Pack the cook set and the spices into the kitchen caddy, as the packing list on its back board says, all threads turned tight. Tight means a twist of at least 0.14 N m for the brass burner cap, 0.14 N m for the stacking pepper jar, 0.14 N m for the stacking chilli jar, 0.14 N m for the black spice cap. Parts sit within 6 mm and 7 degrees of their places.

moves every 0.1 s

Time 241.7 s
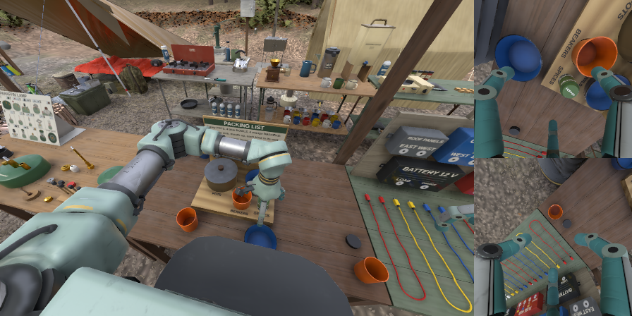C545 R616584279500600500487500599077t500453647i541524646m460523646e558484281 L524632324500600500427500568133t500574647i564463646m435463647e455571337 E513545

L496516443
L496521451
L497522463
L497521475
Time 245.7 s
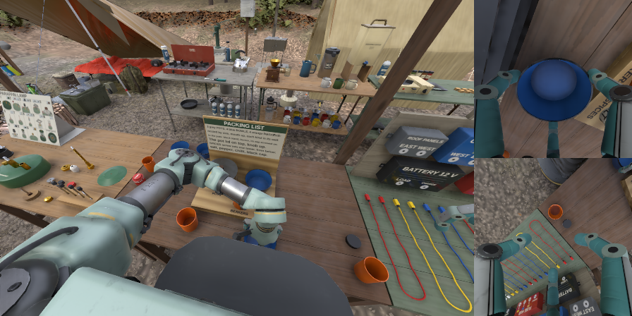C545 R616584280500600500487500599077t500453647i541524646m460523646e558484281 L522657301500600500427500568113t500567647i555469647m444468647e459591331 E513545

L499472501
L499460503
L500449509
L501443516
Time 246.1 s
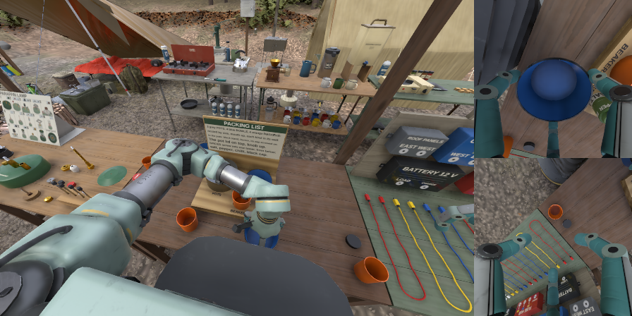C545 R616584280500600500487500599077t500453647i541524646m460523646e558484281 L522643303501600501427500568113t500567647i555469647m444468647e460583334 E513545

L502445529
L502453540
L502466553500499501500
L503477560
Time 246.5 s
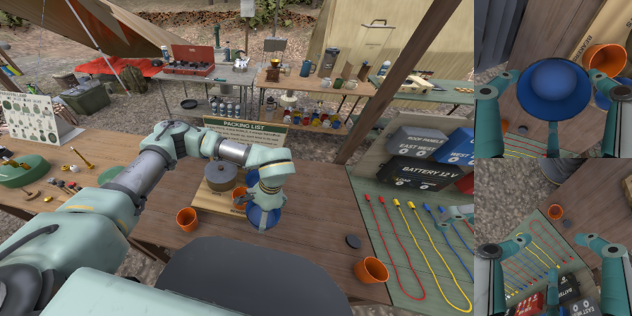C545 R616584280500600500487500599077t500453647i541524646m460523646e558484281 L523629317500600500426500568113t500567647i555469647m444468647e457570338 E513545

L503487566
L504493567
L504498568
L504501568
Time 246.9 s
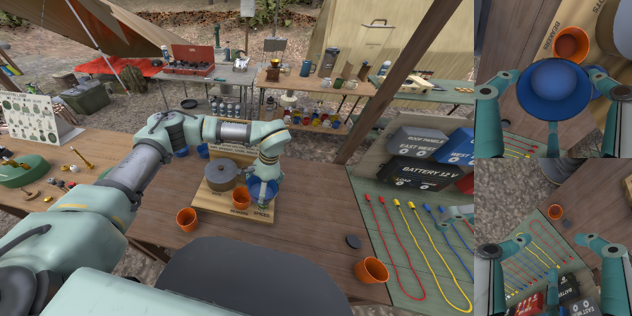C545 R616584279500600500487500599077t500453647i541524646m460523646e558484281 L525627341499600500426500567113t500567647i555469647m444468647e455564338 E513545

L503504567
L503509564
L502517554
L501524542
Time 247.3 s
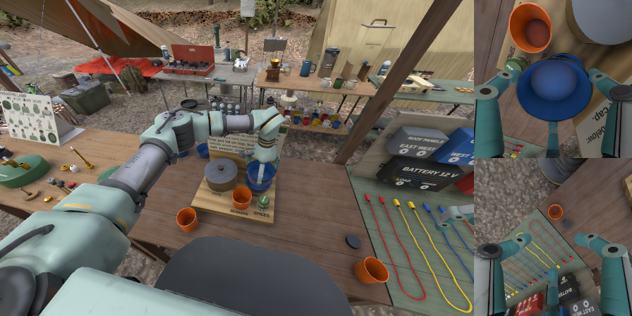C545 R616583279500600500487500599077t500453647i541524646m460523646e558484281 L526630360499600500426500567113t500567647i555469647m444468647e460564338 E513545

L501526526
L500523513
L500515504500500500500
hold
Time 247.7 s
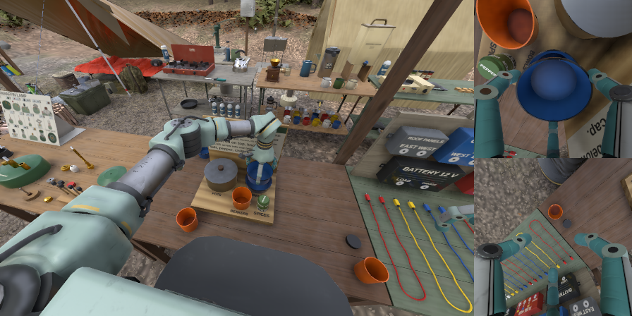C545 R616583279500600500487500599077t500453647i541524646m460523646e558484281 L526638367499600500426500567113t500567647i555469647m444468647e464569336 E513545

L499501499
hold
hold
hold
L500504498501500499500
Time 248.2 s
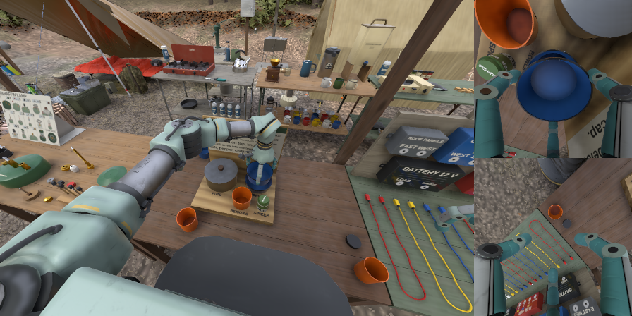C545 R616583279500600500487500599077t500453647i541524646m460523646e558484281 L526639367499600500426500567113t500567647i555469647m444468647e464569336 E513545

L500510498
L500518498m510506501
L499522498
L499522498
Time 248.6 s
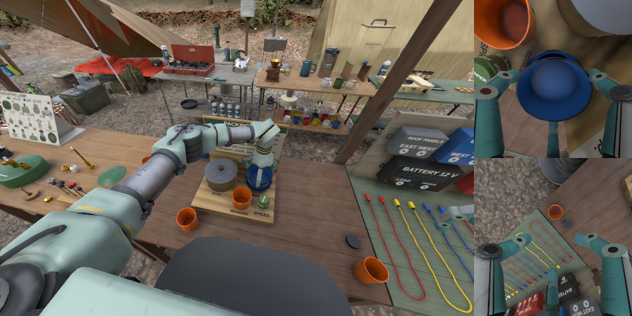C545 R616583279500600500487500599077t500453647i541524646m460523646e558484281 L527646367500600500426500567113t500567647i555469647m444469647e464573336 E513545

L499520498
L499514499
L499510499
hold
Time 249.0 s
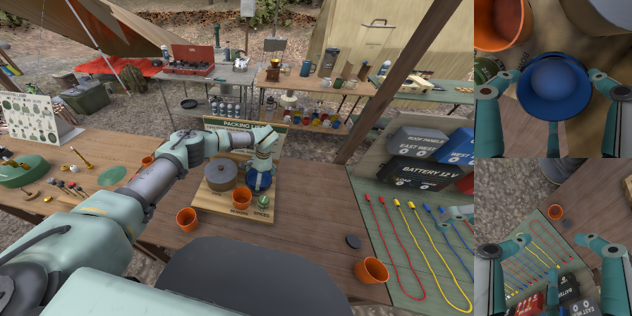C545 R616584279500600500487500599077t500453647i541524646m460523646e558484281 L527651367500600500426500567113t500567647i555469647m444469647e465577335 E513545

L499501499
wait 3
Lt500497501i494503501m506503501
Lt500501500i500500501m500500501
Lt500501500i501499500m499499500
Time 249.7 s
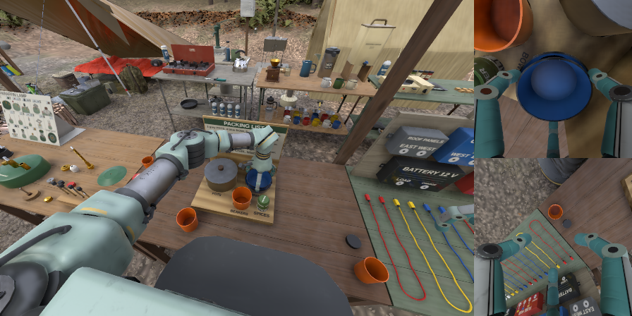C545 R616583279500600500487500599077t500453647i541524646m460523646e558484281 L527651367500600500426500567116t500568647i556469647m443468647e465577335 E513545

Lt500502500i502499500m498499500
Lt500504500i503498500m497498500
Lt500505500i507496500m495497500
Lt500503500
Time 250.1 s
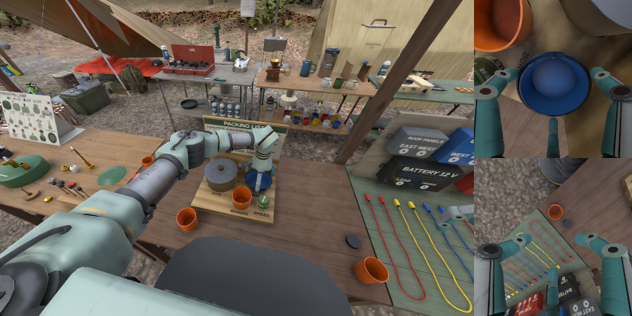C545 R616583279500600500487500599077t500453647i541524646m460523646e558484281 L527651367500600500426500567127t500573647i561466647m439466647e465577335 E513545

Lt500500499i503497499
Lm499499499
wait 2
L499498499m500499500
L499494499
L499486499
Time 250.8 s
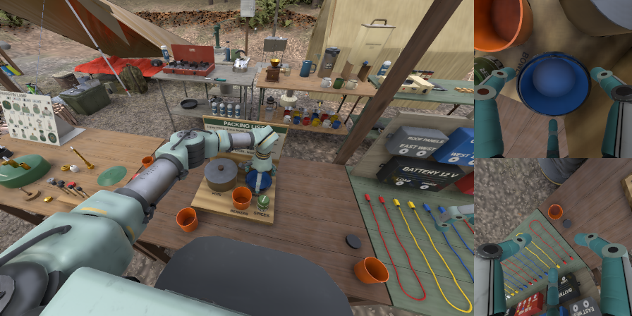C545 R616584279500600500487500599077t500453647i541524646m460523646e558484281 L527651367500600500426500567129t500573646i563464646m437464646e465577335 E513545

L497476498t500491500i492505500m508505500
L494466495t500487500i489507500m511506500
L485462490i489507500m510506500
L474462483t500494500i489506500m510506500
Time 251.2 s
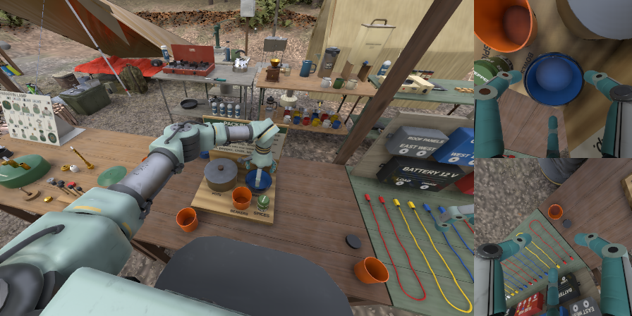C545 R616584279500600500487500599077t500453647i541524646m460523646e558484281 L526643366500600501426500568109t500562646i554469646m446469647e461571337 E513545

L461468475t500497500i495503500m505503500
L452475469t500496500i495503500m504503500
L446483466t500493500m504502500e441495499
L443490464t500501500i495503500m505503500e440499495
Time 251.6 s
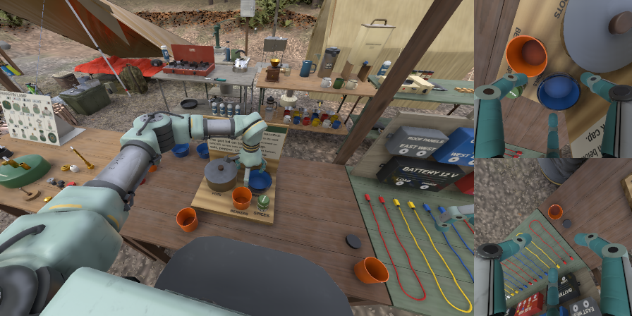C545 R616584279500600500487500599077t500453647i541524646m460523646e558484281 L513633358500600501426500567094t500557646i546473646m452473647e443566338 E513545

L443494464t500498501i491505500m510506500e441502491
L443497463t500497500i500500501m501500500
L443498463i498501500m502501500
L443499463i504498500m496498500
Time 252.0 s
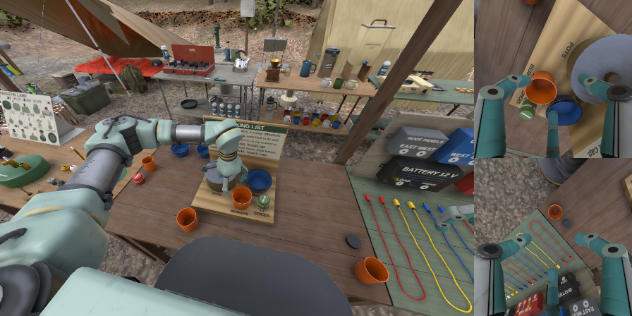C545 R616584279500600500487500599077t500453647i541524646m460523646e559484281 L491631345501600501426500567083t500553647i542476647m458476647e422566334 E513545

L443499463i503498500m497498500
L444499463
L444501463
L444502464
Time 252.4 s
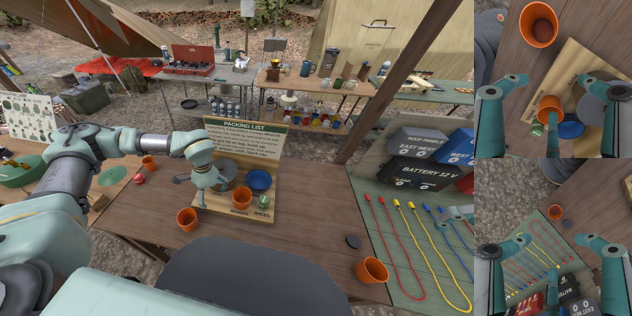C545 R616584280500600500487500599077t500453647i541524646m460523646e559484281 L472632333501600501426500567087t500552646i545474647m456474647e402566326 E513545

L447505466
L453507469
L464510475
L475512483
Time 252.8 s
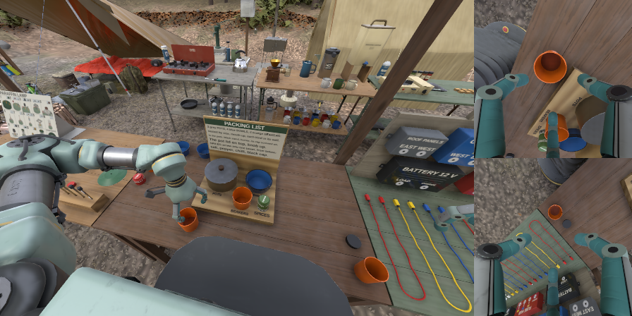C545 R616584280500600500487500599077t500453647i541524646m460523646e559484282 L455634323501600501426500567087t500552646i545474647m456474647e386567313 E513545

L486511490
L494507495
hold
hold
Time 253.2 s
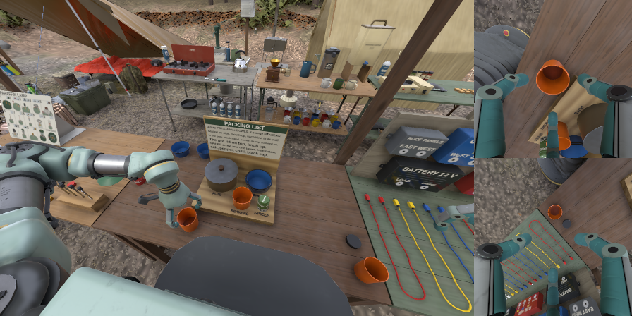C545 R616584280500600500487500599077t500453647i541524646m460523646e559484282 L451637320500600500426500567087t500552646i545474647m455474647e383568310 E513545

hold
hold
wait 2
L502498498
hold
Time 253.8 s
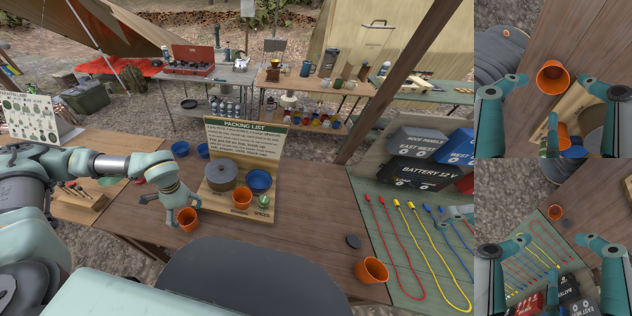C545 R616584280500600500487500599077t500453647i541524646m460523646e559484282 L452637320500600500426500567087t500552646i545474647m455474647e383568310 E513545

hold
L501499499
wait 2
L501505499500500501500
L501512499
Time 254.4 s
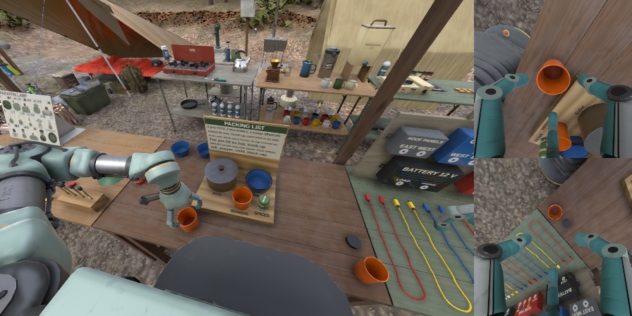C545 R616584280500600500487500599077t500453647i541524646m460523646e559484282 L452638320500600500426500567087t500552646i545474647m455474647e383568310 E513545

L501521499
L500526500
L500526499
L500522499500500500500
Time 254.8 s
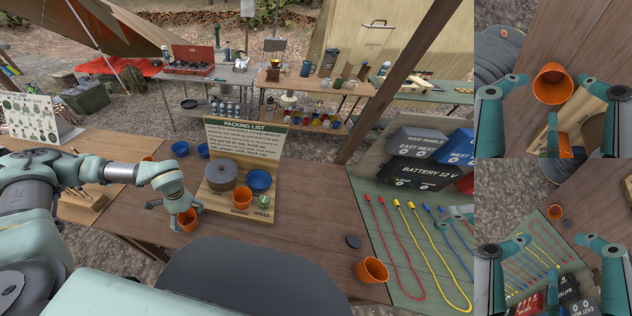C545 R616584280500600500487500599077t500453647i541524646m460523646e559484282 L452647320499600500426500567087t500552646i545474647m455474647e384572310 E513545

L500516499e505506502
L501511499
L501506499
hold
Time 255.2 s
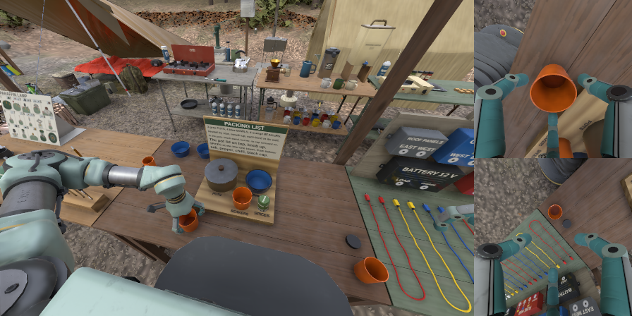C545 R616584280500600500487500599077t500453647i541524646m460523646e559484282 L452651320499600500426500568087t500552646i545474647m455474647e385574311 E513545

hold
Lt500496500i497502500m504502500
Lt500488500i490506500m510506500
Lt500488500i490506500m510506500
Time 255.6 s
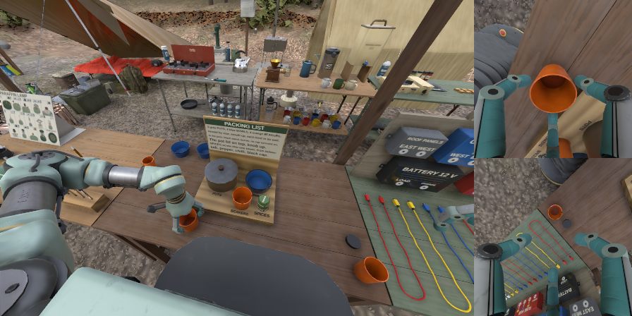C545 R616584280500600500487500599077t500453647i541524646m460523646e559484282 L452652320499600500426500567074t500544647i539477647m461477647e385575311 E513545

Lt500493500i494504500m506503500
Lt500498499i496502499m504502499
Lt500495499i491505498m508505498
Lt500492498i488507497m511507497
Li489506498
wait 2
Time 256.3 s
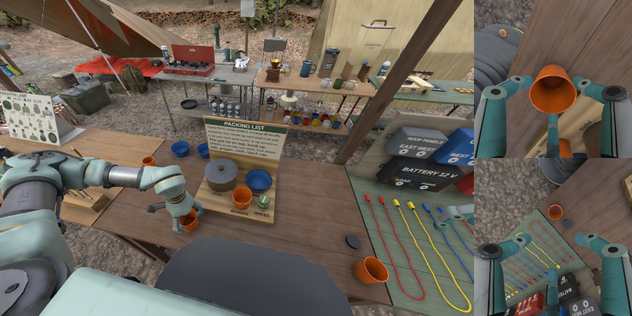C545 R616584280500600500487500599077t500453647i541524646m460523646e559484282 L452652320499600500426500567069t500543646i537479646m463479646e385575311 E513545

L500492498
L501485499
L508476502500499500500
L517470506500498500500
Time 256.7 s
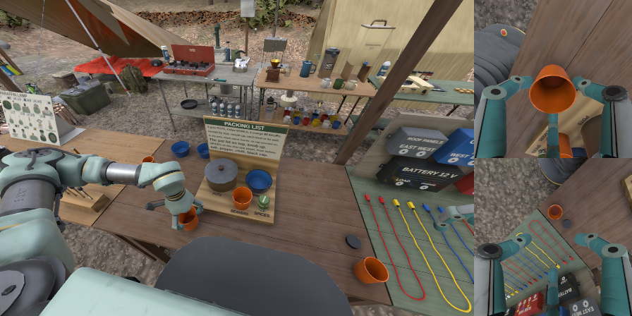C545 R616584280500600500487500599077t500453647i541524646m460523646e559484282 L453647321500600500426500567069t500543646i537479646m463479646e385573311 E513545

L531466511500497500500
L542465516500496500500
L551466520500495500500
L556469522500495500500
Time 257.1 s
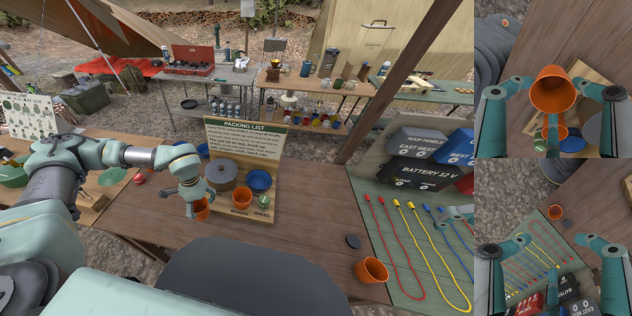C545 R616584280500600500487500599077t500453647i541524646m460523646e559484282 L467636327500600500423500563069t500543646i537479646m463479646e396570321 E513545

L558472522500494500500
L559475522500494500500
L559478523500494500500
L559482522500495500500
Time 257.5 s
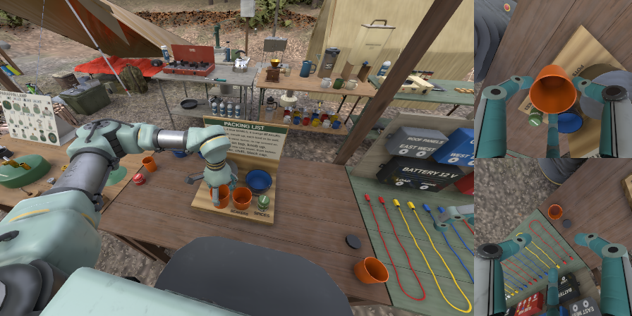C545 R616584280500600500487500599077t500453647i541524646m460523646e559484281 L484628334499600499419500558069t500543646i537479646m463479646e415567332 E513545

L556487522501495499500
L551492519
L539499515501497499500
L527503510
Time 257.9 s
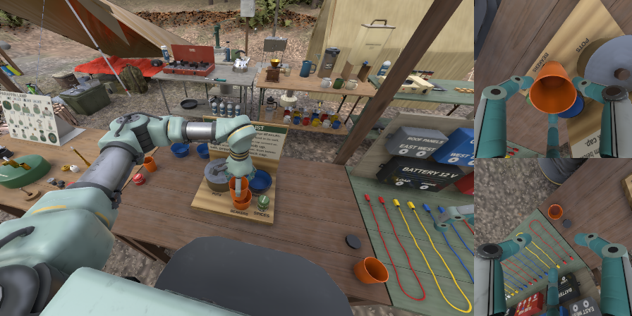C545 R616584279500600500487500599077t500453647i541524646m460523646e558484281 L503626341500600500416500554069t500543646i537479646m463479646e432566337 E513545

L514504505
hold
L501500500500500500500
hold
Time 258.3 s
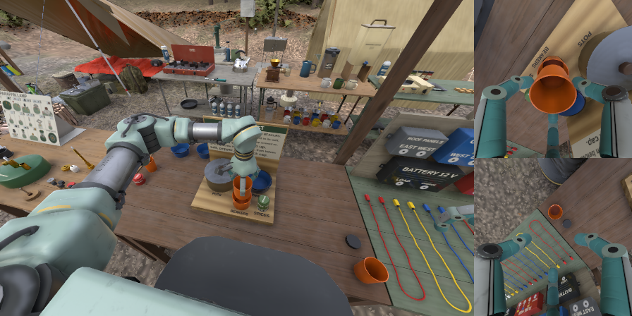C545 R616584279500600500487500599077t500453647i541524646m460523646e559484281 L506627342500600500416500554069t500543646i537479646m463479646e436567337 E513545

hold
hold
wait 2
L498498499
hold
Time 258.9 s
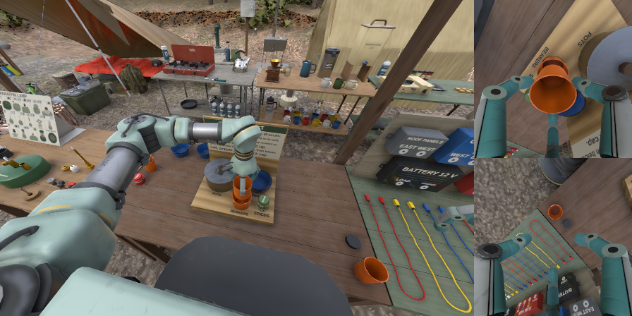C545 R616584279500600500487500599077t500453647i541524646m460523646e559484281 L506627342500600500416500554069t500543646i537479646m463479646e436567337 E513545

hold
hold
hold
L500507498
L500517498
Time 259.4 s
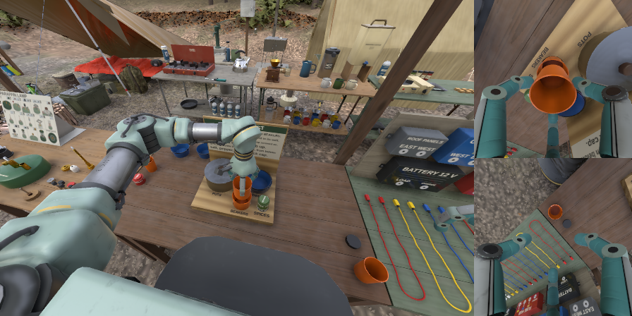C545 R616584279500600500487500599077t500453647i541524646m460523646e559484281 L506628342500600500416500554069t500543646i537479646m463479646e436567337 E513545

L499530498
L499538498
L499537499
L499532499
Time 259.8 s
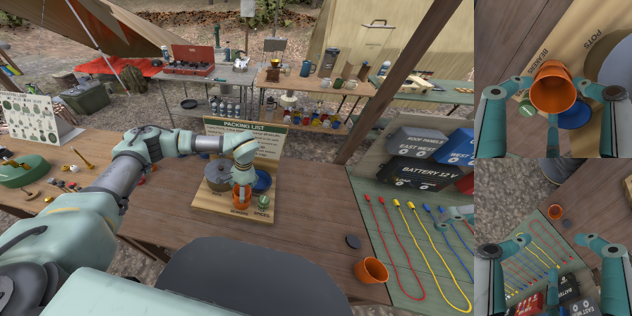C545 R616584279500600500487500599077t500453647i541524646m460523646e559484281 L506639342500600499416500554069t500543646i537479646m463479646e436575336 E513545

L499522499
L500514498e502506499
Li490507498m511505498
hold
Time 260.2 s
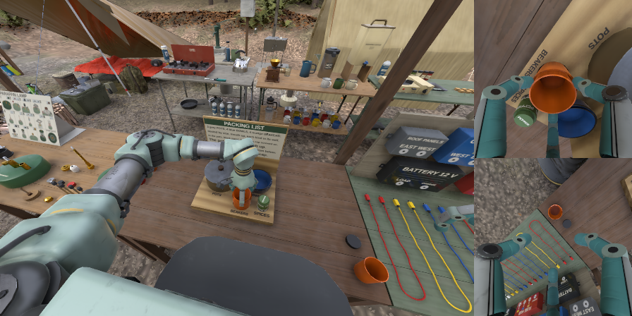C545 R616584279500600500487500599077t500453647i541524646m460523646e559484281 L506645342500600500416500554069t500543646i537479646m463479646e436578335 E513545

hold
L499499499
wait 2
Lt500496499i495503499m505503499
Lt500501500i499500500m500501500
Lt500501500i501499500m499499500
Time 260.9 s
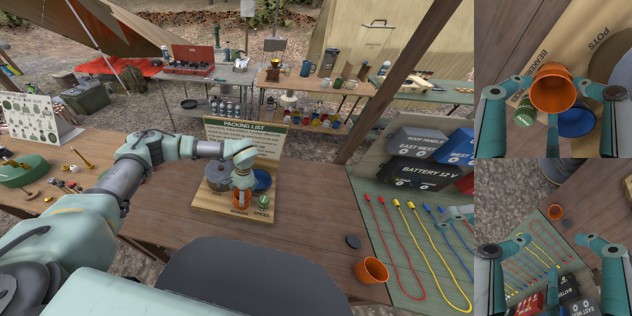C545 R616584280500600500487500599077t500453647i541524646m460523646e559484281 L506645342500600500416500554070t500543646i538479646m463478646e436577335 E513545

Lt500502500i502499500m498499500
Lt500503500i503498500m497498500
Lt500505500i504497500m495497500
hold
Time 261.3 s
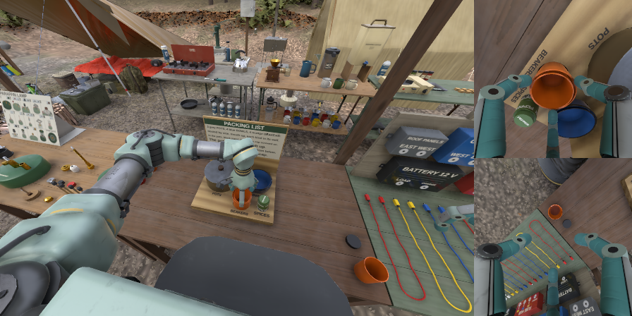C545 R616584280500600500487500599077t500453647i541524646m460523646e559484281 L506645342500600500416500554076t500546646i541477647m461477646e436577335 E513545

hold
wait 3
L500498499
L500493499
L500486499
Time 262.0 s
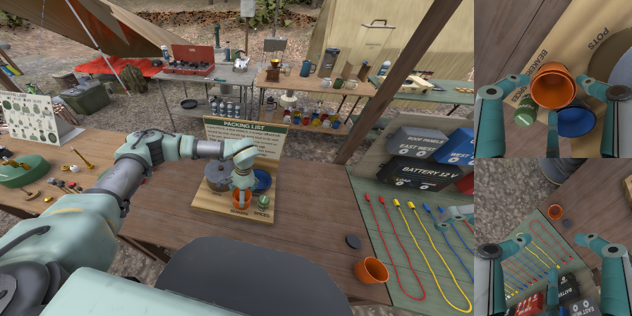C545 R616584279500600500487500599077t500453647i541524646m460523646e559484281 L506645342500600500416500554083t500549646i543476647m457475646e436577336 E513545

L496479500500499500500t500491500i493504500m507505500
L489474502500497500500t500498500i497501500m503502500
L476473505500493500500t500494499i492504499m508505499
L461474509500490500500t500495500i496502500m504502500
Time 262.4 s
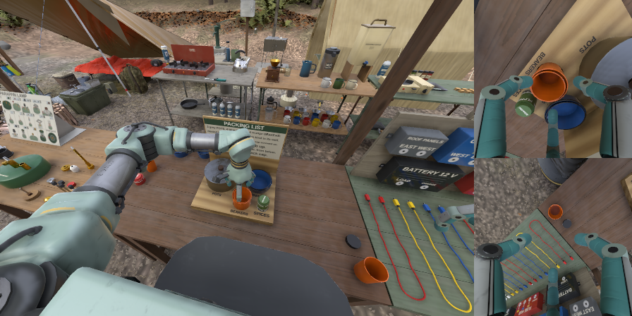C545 R616584279500600500487500599077t500453647i541524646m460523646e558484281 L503637343500600500414500551073t500545646i539478646m462478646e433572336 E513545

L447479512500486500500t500496500i496502500m504502500
L436483515500482500500t500500501i499501501m501500501
L430488516500479500500t500497500i494503499m506503500
L428490517500477500500t500498500i499501500m501501500
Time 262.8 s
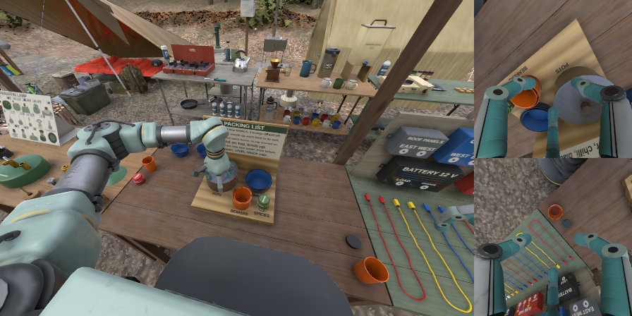C545 R616584279500600500487500599077t500453647i541524646m460523646e559484281 L480631349500600500405500530061t500540646i533481646m467481646e415568331 E513545

L428494517500475500500t500496499i496502499m504502499
L429496517500474500500t500500501i501499500m498499500
L430498517500473501500t500500501
L430499517500473501500m498499501
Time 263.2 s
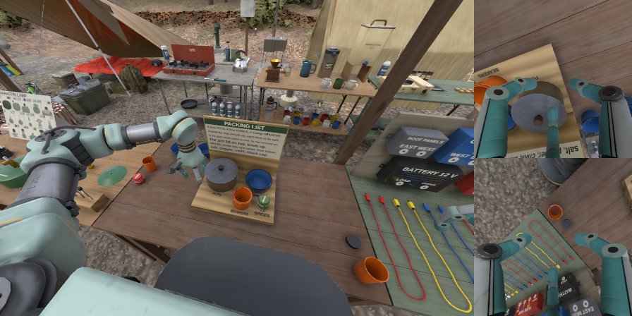C545 R616584280500600500487500599077t500453647i541524646m460523646e559484281 L456630355500600500400500499061t500539647i533481646m467481646e396567321 E513545

L431500516501472501500
L431502516501472500500
L431503516501472500500
L431505516500472500500
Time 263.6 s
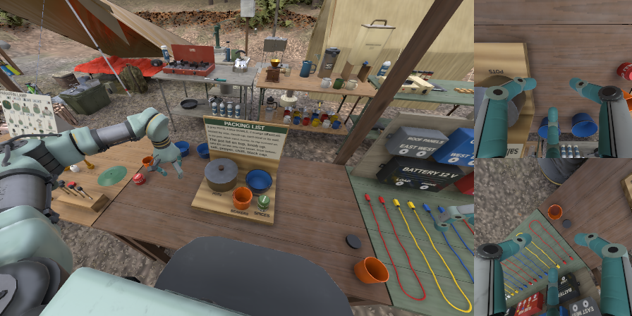C545 R616584280500600500487500599077t500453647i541524646m460523646e559484281 L432631361501600500406501466062t500539647i533480646m466480647e384567311 E513545

L431506516500473501500
L431508516500473501500
L431510517500474501500
L431512517500475501500
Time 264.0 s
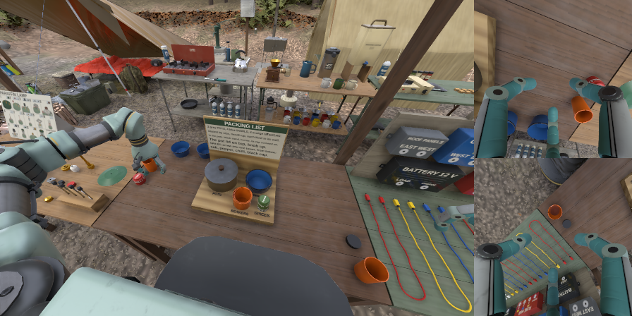C545 R616584280500600500487500599077t500453647i541524646m460523646e559484281 L408635368500600499421500438062t500539647i533480646m466480647e378567305 E513545

L431515516501477501500
L433518515501478500500
L438521514501481500500
L448523512501485500500
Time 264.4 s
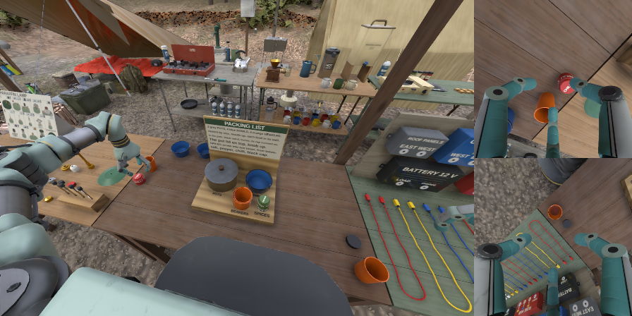C545 R617583280500600500487500599077t500453647i541524646m460523646e559484281 L385642373501600500439500421062t500539647i533480646m466480647e378569304 E513545

L460522509501489501500
L473519506500493501500
L484513502500496501500
L493506500
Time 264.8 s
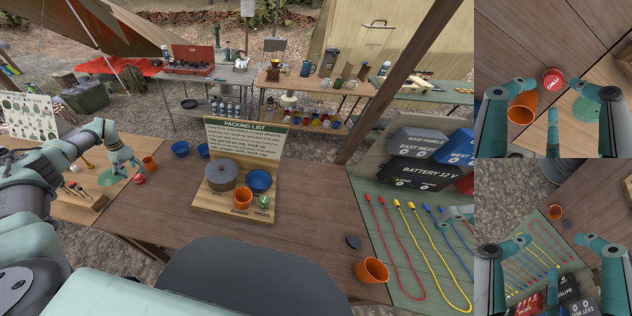C545 R617584280500600500487500599077t500453647i541524646m460523646e560484281 L376648376500600499446500416062t500539647i533480646m466480647e382573307 E513545

hold
L500499499
hold
hold
L503504499
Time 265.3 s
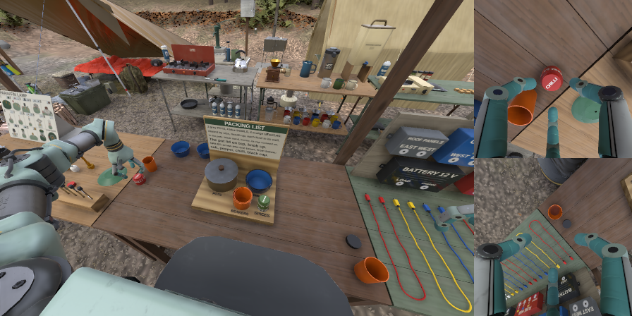C545 R617584280500600500487500599077t500453647i541524646m460523646e560484281 L375649376500600500446500416062t500539647i533480646m466480647e382573307 E513545

L504511499
L504520499501499501500
L502525499
L501525498
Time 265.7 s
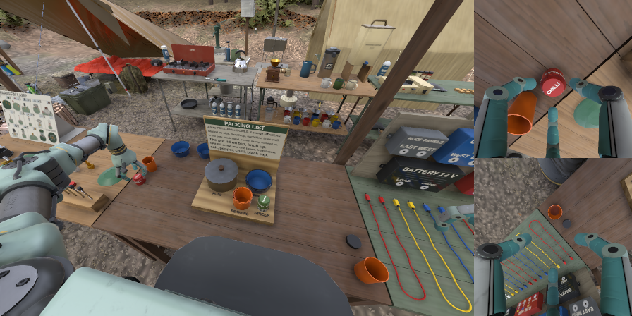C545 R617584280500600500487500599077t500453647i541524646m460523646e559484281 L376655376499600500447500415062t500539647i533480646m466480647e384577308 E513545

L501521498500500500500
L501516498
L501511499
hold
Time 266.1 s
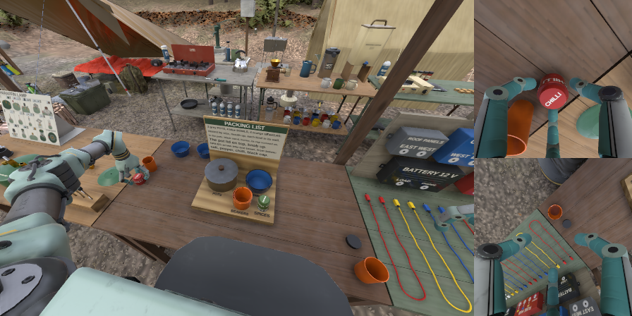C545 R617584280500600500487500599077t500453647i541524646m460523646e559484281 L376662376500600500447500415062t500539647i533480646m466480647e386580309 E513545

hold
hold
L501498498t500495500i497502501m504502500
Lt500487500i491506501m511506500
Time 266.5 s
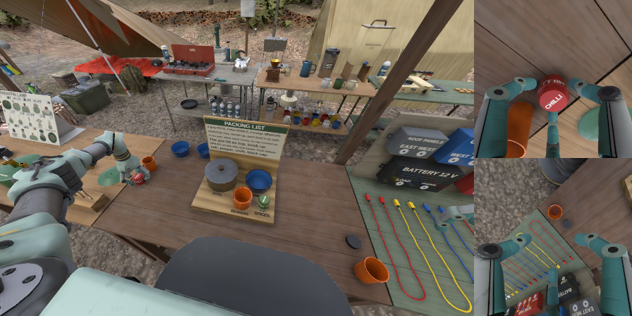C545 R617584280500600500487500599077t500453647i541524646m460523646e559484281 L376663376499600500447500415057t500536647i532481647m468481647e387581310 E513545

Lt500487500i490506501m511506500
Lt500494500i490506500m509506500
Lt500497498i497502498m503502498
Lt500494497i493504496m507505496
Lt500490496i489506495m512506495
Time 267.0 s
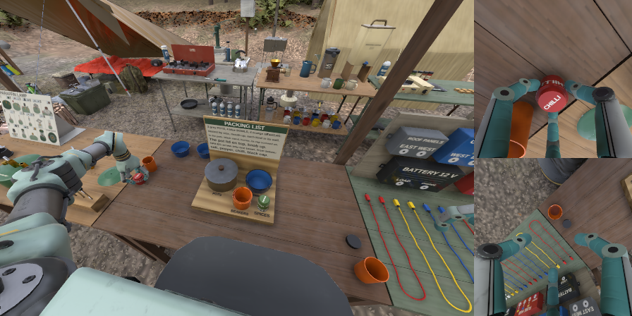C545 R617584280500600500487500599077t500453647i541524646m460523646e559484281 L376663376499600500447500415046t500530647i528484647m473484647e387581309 E513545

Lt500490496i488507495m512507495
Lt500490497m512507496
hold
hold
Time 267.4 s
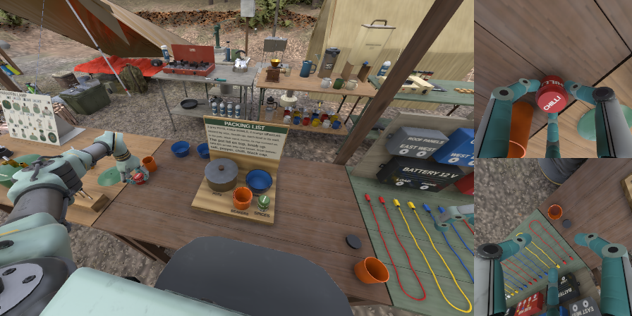C545 R617584280500600500487500599077t500453647i541524646m460523646e559484281 L376663376499600500447500415044t500529646i527484646m473484646e387581309 E513545

hold
hold
L502497498
hold
hold
